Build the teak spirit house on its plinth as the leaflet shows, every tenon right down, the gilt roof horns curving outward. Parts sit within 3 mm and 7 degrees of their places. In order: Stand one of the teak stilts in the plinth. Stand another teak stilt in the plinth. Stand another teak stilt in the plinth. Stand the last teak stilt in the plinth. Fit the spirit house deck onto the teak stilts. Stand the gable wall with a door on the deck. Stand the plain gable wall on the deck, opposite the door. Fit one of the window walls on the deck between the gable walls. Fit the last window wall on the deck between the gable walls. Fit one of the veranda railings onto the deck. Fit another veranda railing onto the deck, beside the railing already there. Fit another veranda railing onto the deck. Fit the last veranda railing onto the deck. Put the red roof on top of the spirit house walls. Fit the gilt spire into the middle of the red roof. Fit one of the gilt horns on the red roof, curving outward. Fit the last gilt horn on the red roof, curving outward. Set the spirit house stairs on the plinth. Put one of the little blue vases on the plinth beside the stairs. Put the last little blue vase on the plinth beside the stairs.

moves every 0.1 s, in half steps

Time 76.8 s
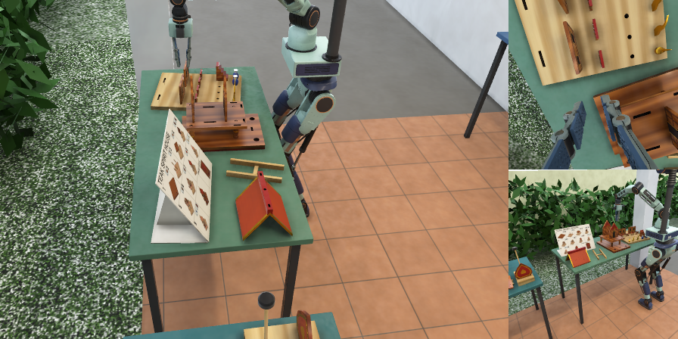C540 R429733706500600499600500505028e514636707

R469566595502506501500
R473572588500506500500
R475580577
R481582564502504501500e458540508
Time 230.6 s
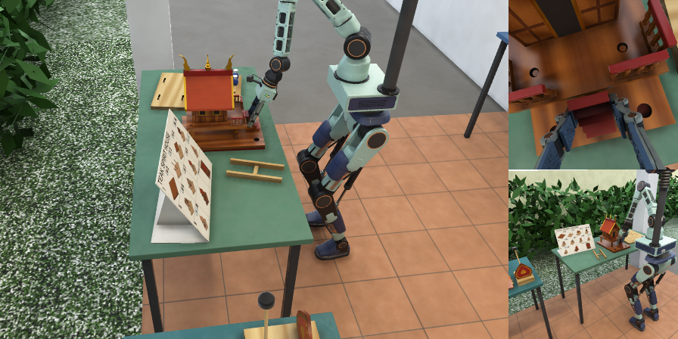C540 R504777666459591495488500599049e547631696

hold
hold
R500500500500500500515
hold
hold
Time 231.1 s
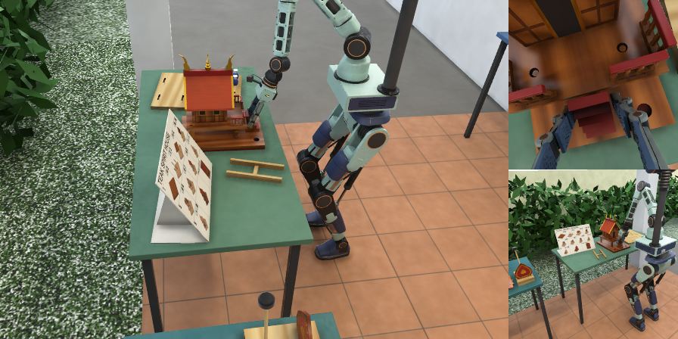C540 R504777666459591494488500599058e547631696

hold
hold
R500490500
R500476500
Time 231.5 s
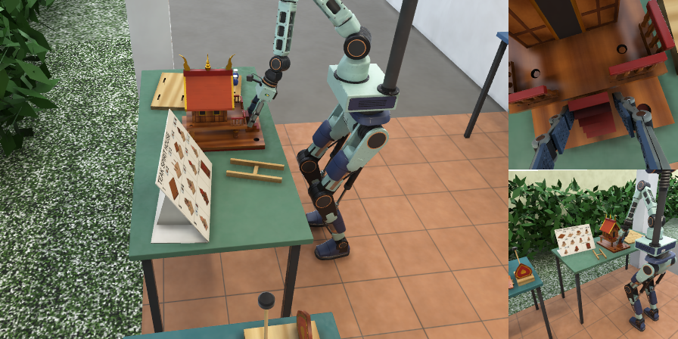C540 R504776666459591494488500599064e548630696

R500448500
R500426500
R499432502
R497452503
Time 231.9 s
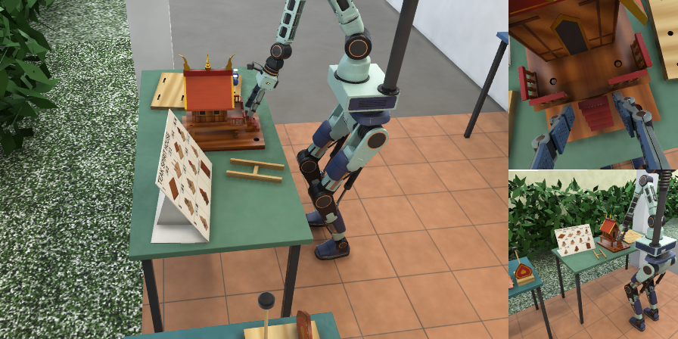C540 R504762666459591494488500599064e561619689

R498462506
R499464504
R499464504
R498464506
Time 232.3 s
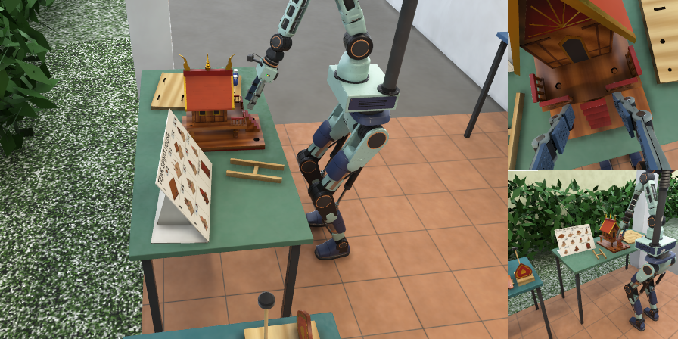C540 R503754667459591494487501599064e571613682

R494466524501498498500
R485472569501494496500e521492479
R476484609501492490500e492502506
R473498631502488486500e464514519
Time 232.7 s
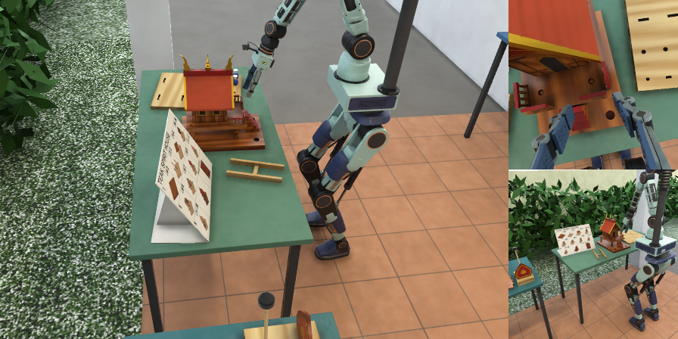C540 R500748680462592493483501599064e575611679

R476508633505486483500
R477514629505484483500
R477518629506484484500
R475522628507484483500
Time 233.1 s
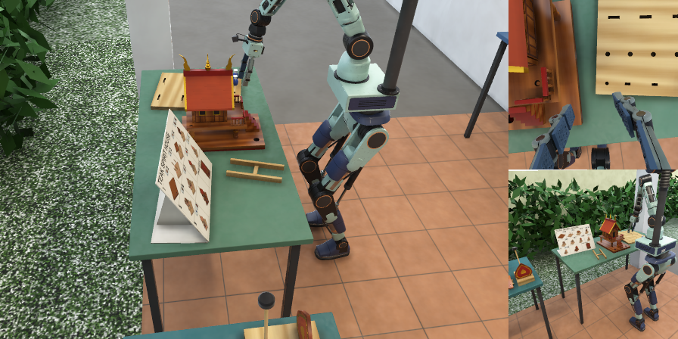C540 R494752713478597492470501595064e562618685

R474522626509484484500
R474526626509484484500
R477528626508484485500e433568545
R477532626508484485500
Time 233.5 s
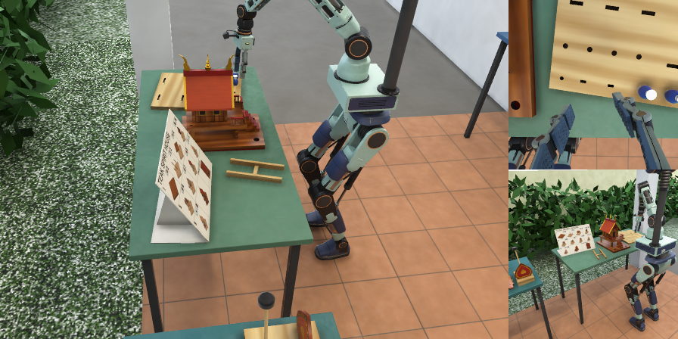C540 R489758741492600495458501591064e547631695

R475536619509484487500
R476542615509488489500
R478546598508492494500
R484542563504496498500
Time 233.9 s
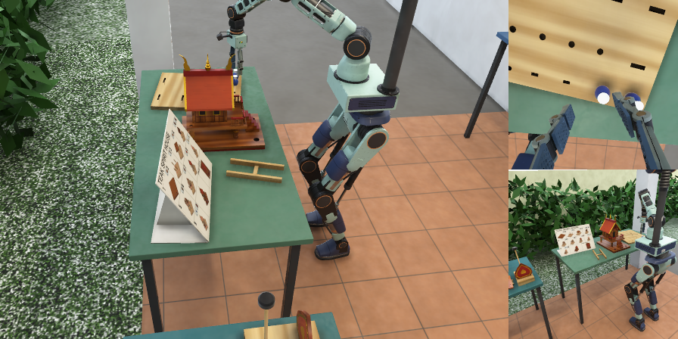C540 R485767764500600500450500587064e537649708

R491534535
R495516512
hold
R498498499
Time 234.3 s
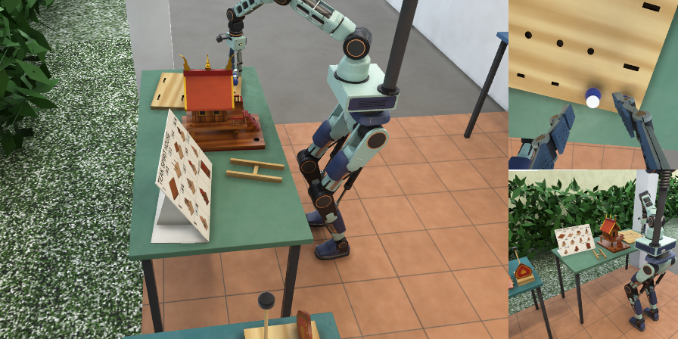C540 R484770767500600500450500587064e535654712

hold
R498506499500498500488
R498522499
R498538499
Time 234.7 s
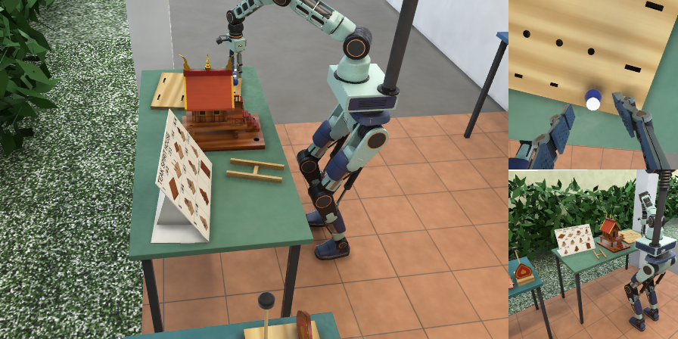C540 R484773767500600500450500586064e535655713

R500548500
R500548500
R500542500e489526498
R501532498e490522496
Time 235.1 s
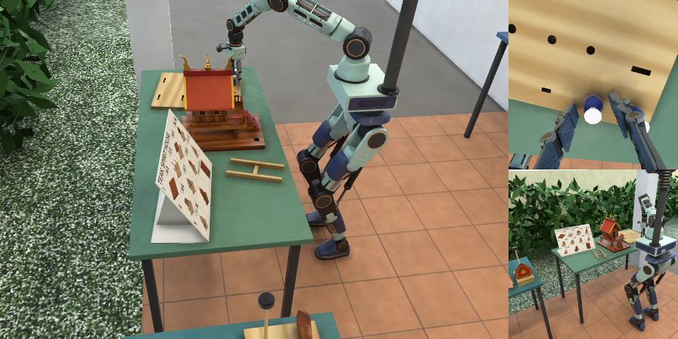C540 R484782767500600500450500586052e532661714

Re494510498
R500504500
hold
hold
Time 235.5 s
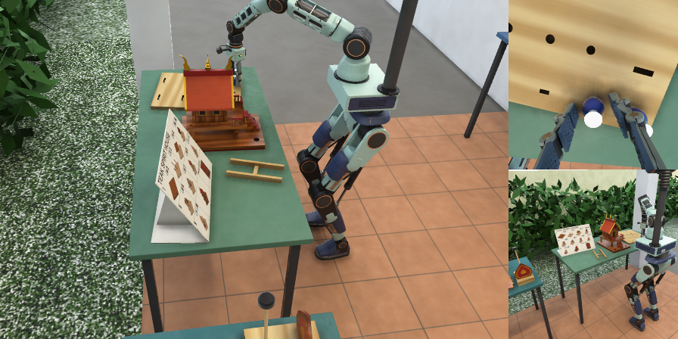C540 R484784766500600500450500586052e531663713

hold
R500498500
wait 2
R500500500500500500460
R500500500500500500460
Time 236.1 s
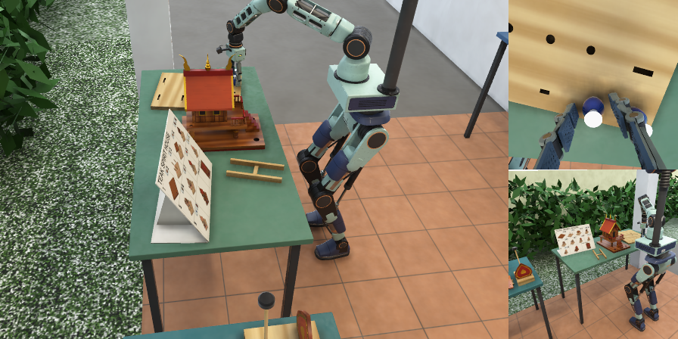C540 R484784766499600500450500586049e532662713

R500500500500500500460
R500500500500500500461
hold
hold
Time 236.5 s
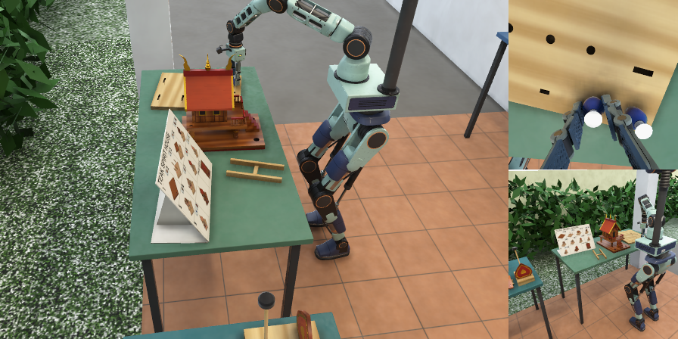C540 R484784766499600500450500586030e532662713

hold
R500490500
R500476500
R503460487
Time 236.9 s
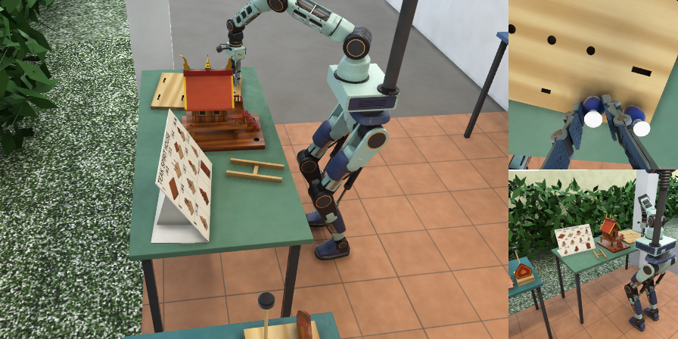C540 R484783766499600500450500586029e532661713

R508450470
R517446438501498498500
R528452402501496498500
R534460380498494499500
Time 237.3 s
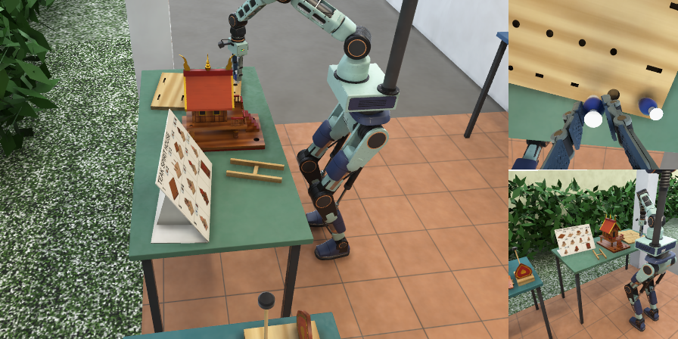C540 R487772757499600501449499586029e536647703

R536468374498494499500
R536478374498494499500
R534482373498492499500
R534484373498492499500e535460430
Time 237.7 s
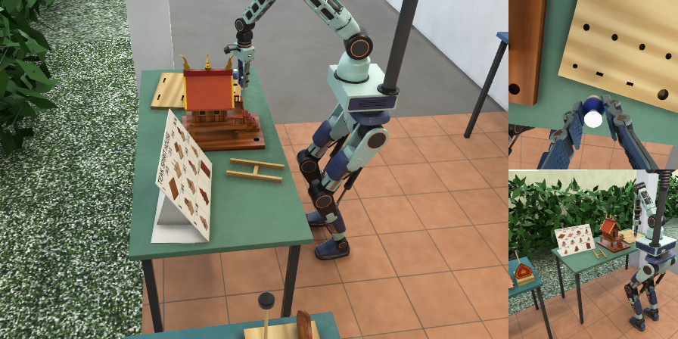C540 R494766728498600501445499583029e545632687

R535488376498494499500e537466431
R536492374498494499500e537470437
R535498376498494499500e536476441
R529522395e514496454
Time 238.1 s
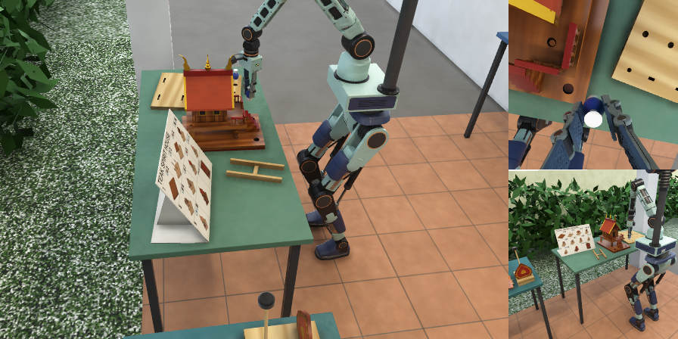C540 R503764697498600500440499580029e554625672

R521552428e485518471
R510566461e468530491
R503558487e465532504
R500534500
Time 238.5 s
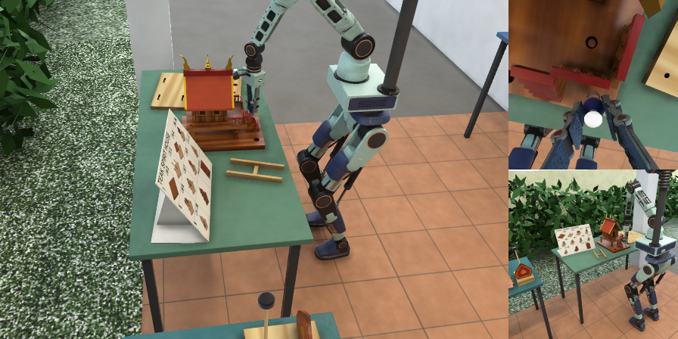C540 R506776686499600500440500580029e548631668

R500512503
hold
hold
hold
R500504500
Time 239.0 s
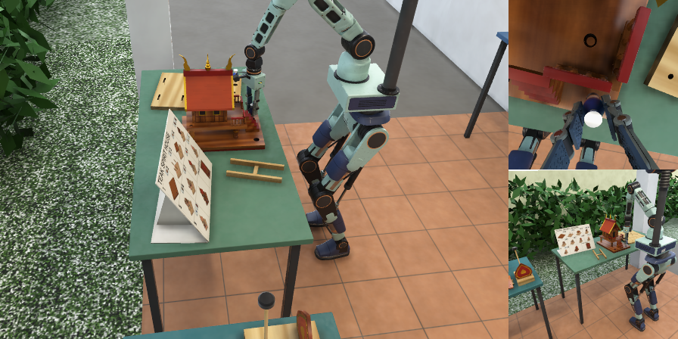C540 R506777687499600500440500580029e547632669

R500508500500498500500
R500510500
R500510500
R502512501
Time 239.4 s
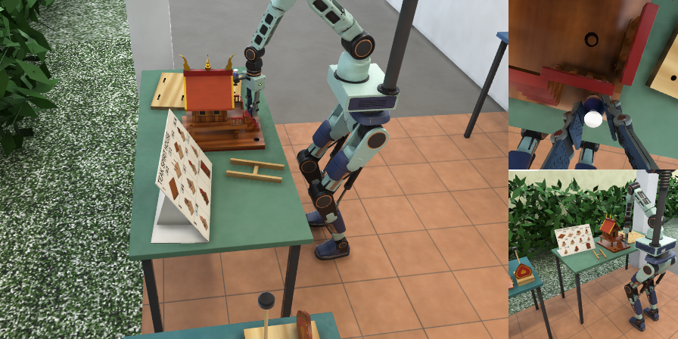C540 R506779687499600500439500579029e546633669

R502512501
R500512500
R498510499
R500510500
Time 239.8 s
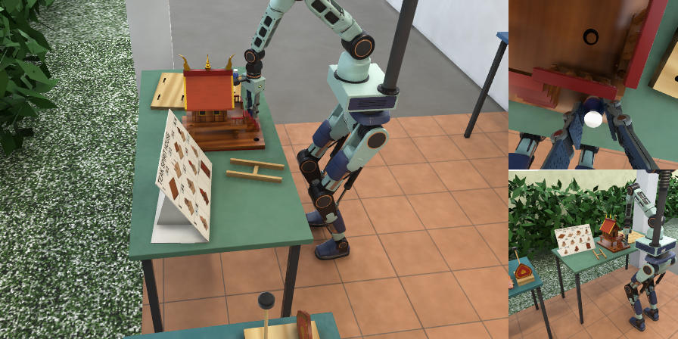C540 R506782687499600500439500579029e544634670

R500510500
R500510500
R500508500
R500500500
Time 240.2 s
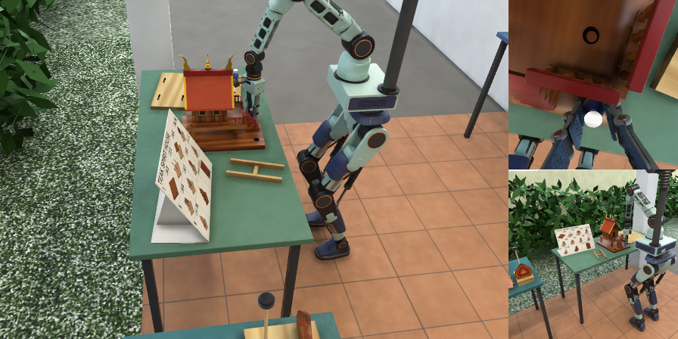C540 R506784687499600500439500579029e543636671

hold
hold
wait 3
R500500500500500500522
hold
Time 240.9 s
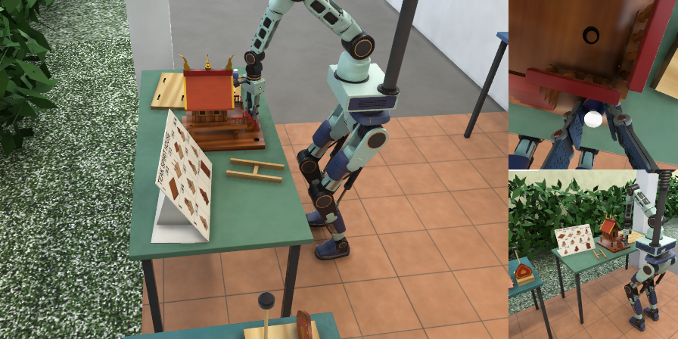C540 R506784687499600500439500579029e543636671

hold
hold
hold
hold
hold
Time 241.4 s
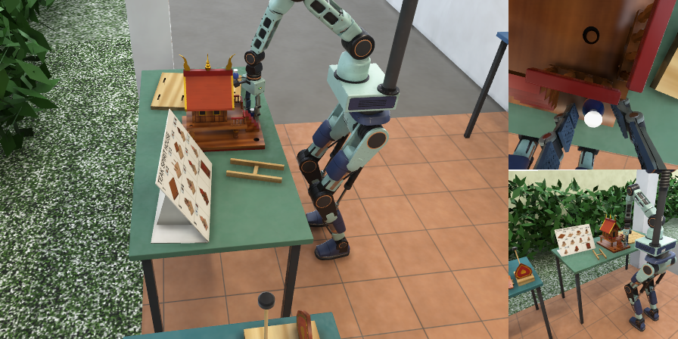C540 R506784687499600500439500579052e543636671

R500490500
R500476500
R500454500
R500432503
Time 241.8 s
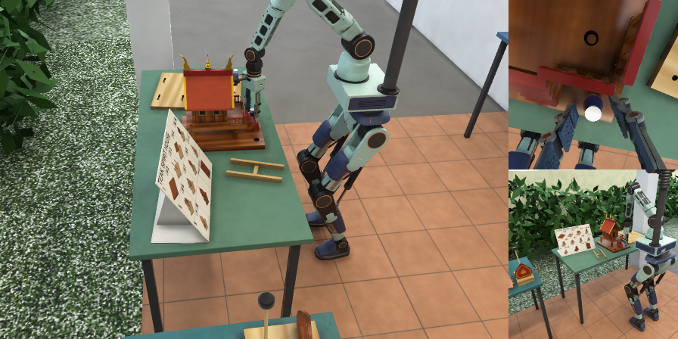C540 R506780687499600500439500579052e547632670

R492430533
R481446576498502499500
R474464608498504499500
R472480619500504500500e481512552
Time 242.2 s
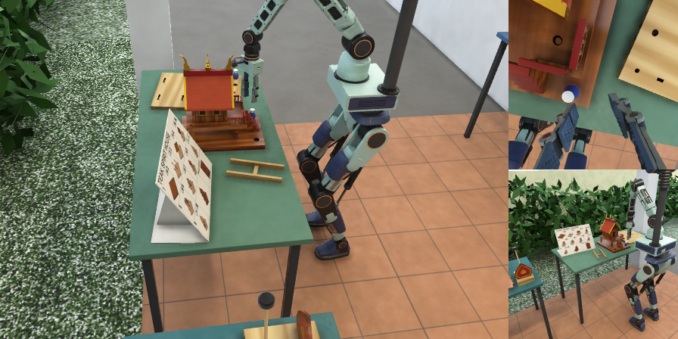C540 R503766701499600499440500580052e551627676

R472490622501506498500
R471496621501506498500
R471500621502506501500
R471502621502506501500
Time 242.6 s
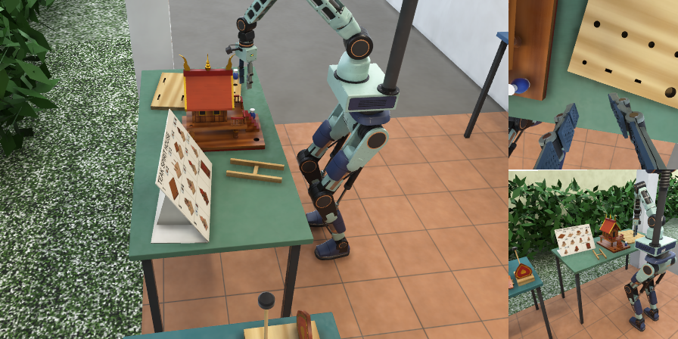C540 R496764728500600499444500583052e545632689

R471504621502504501500
R472506622502504501500e471548563
R472506622502506501500
R471510621502506501500
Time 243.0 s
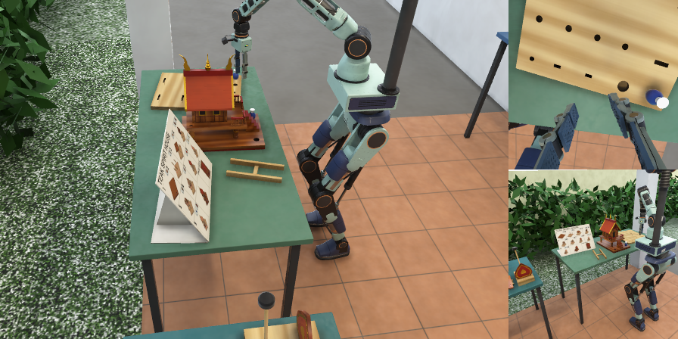C540 R490765755500600499447500585052e539643704

R471512618502506501500
R473516609
R479516588
R485518562502502501500
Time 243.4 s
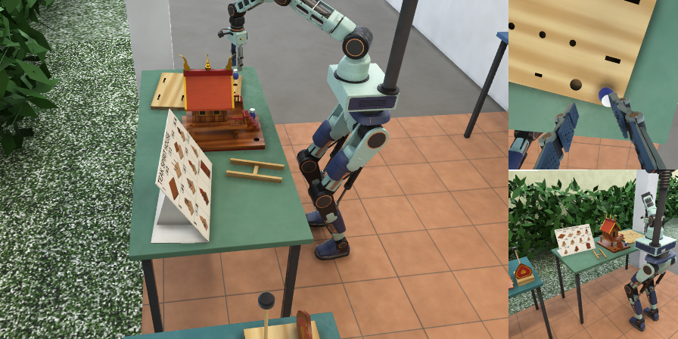C540 R485768777500600499449501586052e536658720

R491512532
hold
hold
hold
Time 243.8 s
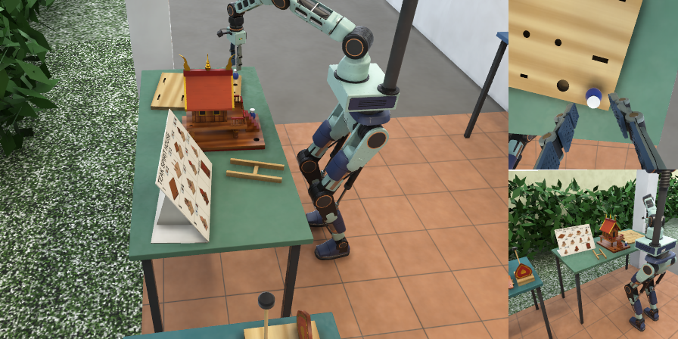C540 R484770783500600500450500587052e536662723

hold
R499516502
R499534502
R500548503
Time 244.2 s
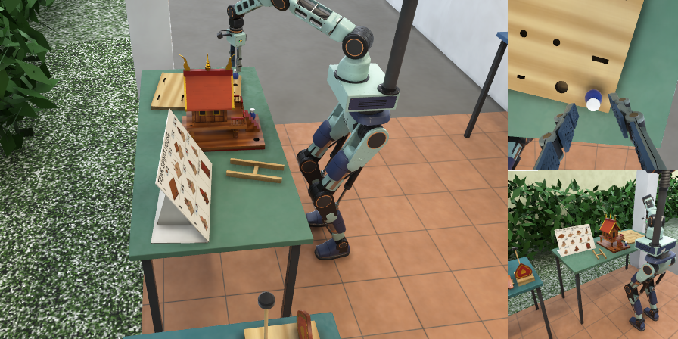C540 R484773783500600500450500587052e535664724

R502550501
R500546500e493528499
R500536500
R500518500
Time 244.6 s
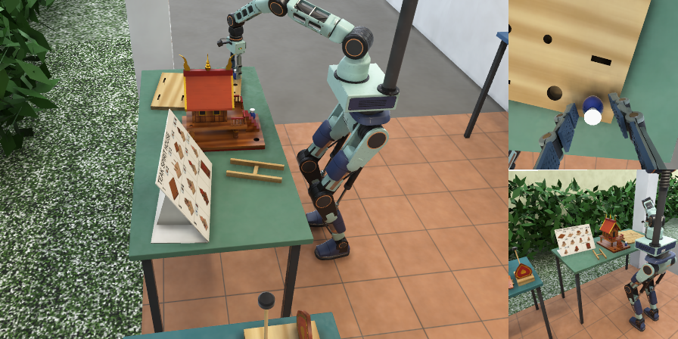C540 R484784783500600500450500587052e534670725

R500506500
hold
hold
R500498500501500498460
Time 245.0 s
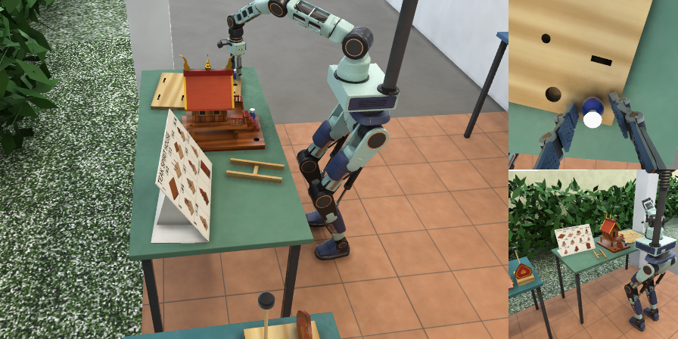C540 R484784783500600500450500587052e534671725

R500498500501500498460
R500500500500498500460
R500500500500500500460
R500500500
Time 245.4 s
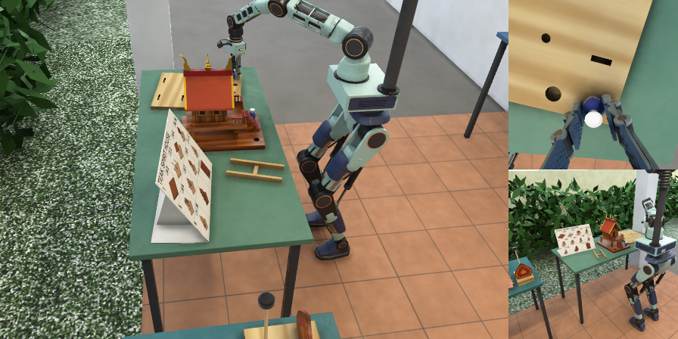C540 R484784783500600501450500587030e534671725

hold
R500498500
R500488500
R500476500
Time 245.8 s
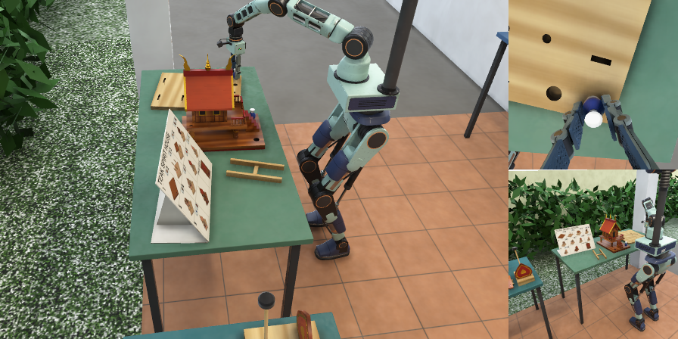C540 R484782783500600501450499587029e534670724

R502458494
R505448483
R515444449
R527448415
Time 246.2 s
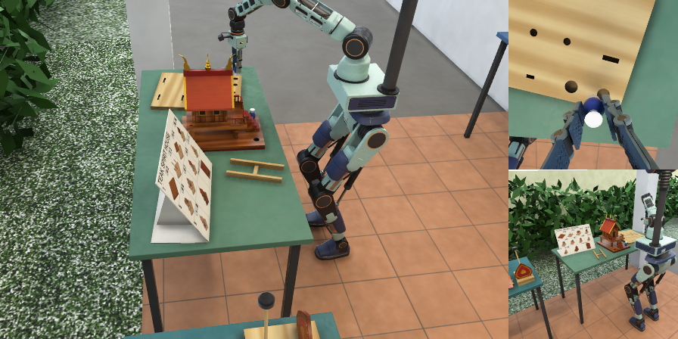C540 R486772775500600501450499587029e535659719

R533456393e516410421
R537466389e520420419
R538474384498500499500e526430422
R538478384e529438427
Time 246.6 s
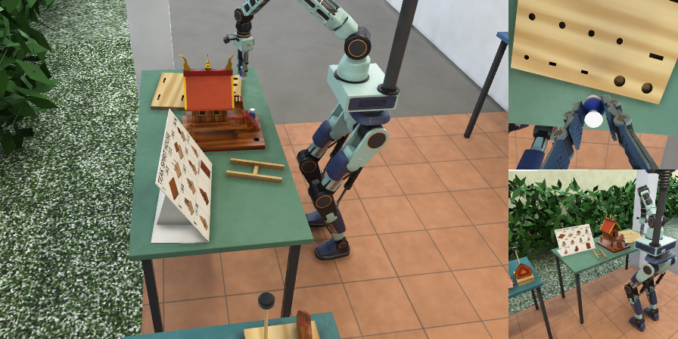C540 R493765753499600501450498587029e540640702

R537482383e532444430
R535484382e535450433
R535486382498498499500e536458435
R534488383498494499500
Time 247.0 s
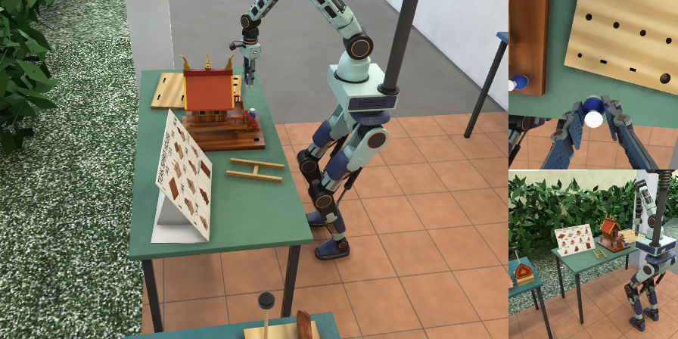C540 R502761724499600501449499586029e549629686

R532490385498486499500
R532492382497478497500
R529494382498484499500
R527496382498494499500
